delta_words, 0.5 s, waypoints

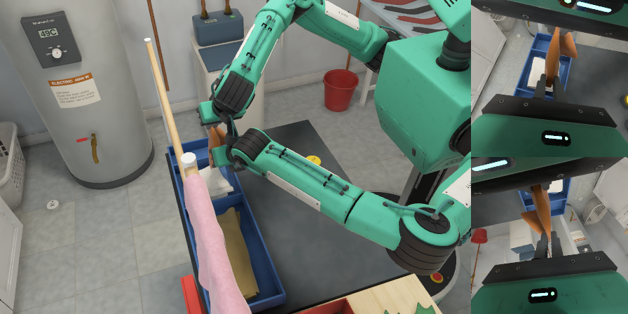R -96 669 784, -34 82 45, -90 -15 -41, 8. L -71 728 714, -39 71 59, 90 16 40, 15. Base. Camera 923, -3 71 70, 100 5 0

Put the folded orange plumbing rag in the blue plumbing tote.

R right 0 close 2 L right 0 tipaway 0 open 15 B500500500
